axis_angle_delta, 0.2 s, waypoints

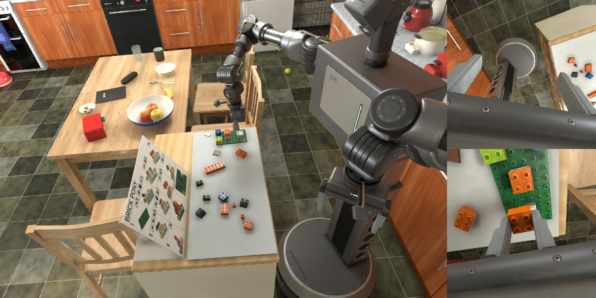R 327 -484 96, 0 0 -100, -25 -97 0, 30. L 350 339 463, 0 0 -100, 64 -77 0, 110. Base. Camera 701 633 1078, -19 -70 -69, -94 33 -8

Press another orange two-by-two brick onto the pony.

right position: -2.0 -0.5 -1.7; rotation: 0.52 0.31 -0.80 0.7; gripper: 0.2
left position: 0.1 0.0 0.0
base: 0.0 0.0 0.0
